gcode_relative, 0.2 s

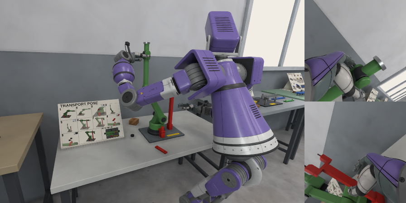R 479 -172 209, 15 99 3, 99 -15 -1, 46, tips 15 16 124, 24 77 125, 6 77 125, -10 40 66. L 548 146 605, -13 -99 1, -99 13 0, 72, tips 15 -3 124, 24 -90 125, 6 -90 125, -10 -40 66. Base. Camera -410 723 614, 79 -54 -29, -55 -83 4

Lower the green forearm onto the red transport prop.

T1 G91 G1 X-2.6 Y-3.0 Z-0.4 A0.0 B0.0 C0.0 S46.3
T2 G91 G1 X-0.2 Y-1.2 Z0.4
